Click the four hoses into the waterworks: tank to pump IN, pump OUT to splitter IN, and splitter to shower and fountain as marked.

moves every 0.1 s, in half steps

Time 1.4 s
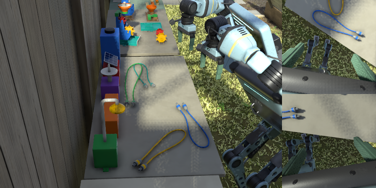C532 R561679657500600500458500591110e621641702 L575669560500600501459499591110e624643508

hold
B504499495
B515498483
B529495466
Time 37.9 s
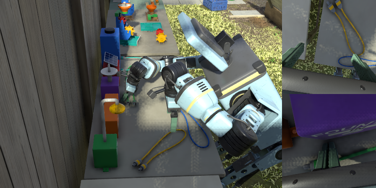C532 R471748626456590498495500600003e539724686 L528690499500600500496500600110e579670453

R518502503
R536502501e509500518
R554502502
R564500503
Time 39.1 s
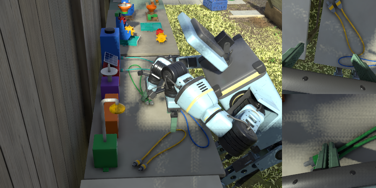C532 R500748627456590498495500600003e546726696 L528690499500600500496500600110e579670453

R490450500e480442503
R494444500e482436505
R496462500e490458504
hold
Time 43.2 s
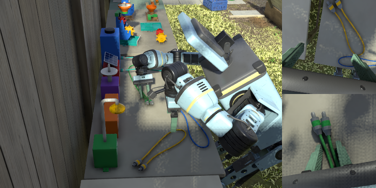C532 R505747632514580442403500476032e556723709 L528690499500600500496500600110e579670453

R502500488e494494498
R503500476
R505500468
R505500468
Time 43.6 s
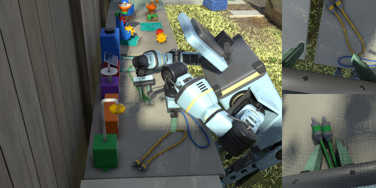C532 R505747628514581442403500476035e555723708 L528690499500600500496500600110e579670453

R505500468
R505500470
R505500470
R505500472
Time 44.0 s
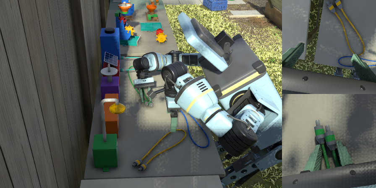C532 R507747621514581442403500476035e552724705 L528690499500600500496500600110e579670453

R503502484
R502504494
hold
hold
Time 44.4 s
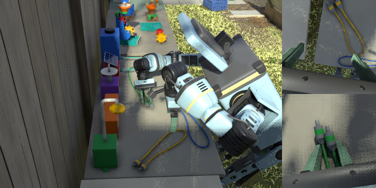C532 R507748619514581442403500476035e551724704 L528690499500600500496500600110e579670453

hold
hold
R500502490500498500500
R499500482500494500500
R497500480500492498500
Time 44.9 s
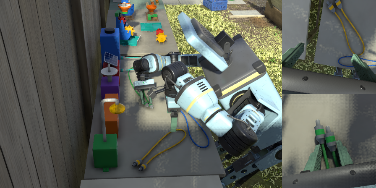C532 R507747617515581443404500474035e550725702 L528690499500600500496500600110e579670453

R497500482500494498500
R498502488
R500504496
hold
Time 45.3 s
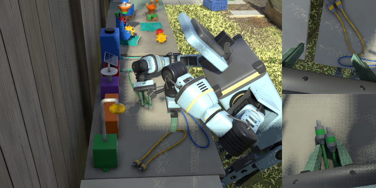C532 R506747615517581443404500472035e548725700 L528690499500600500496500600110e579670453

hold
hold
R498502494
R496500488
R497500484
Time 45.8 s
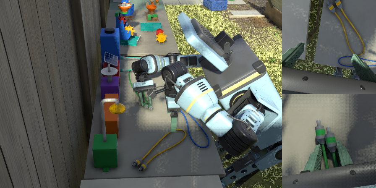C532 R506747614517581443404500472035e548725699 L528690499500600500496500600110e579670453

R497502484
hold
R500504496
hold
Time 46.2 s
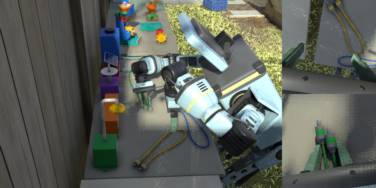C532 R506747612517580443404500472035e547725697 L528690499500600500496500600110e579670453

hold
hold
R498480498500500500497
R496458496
R496450496
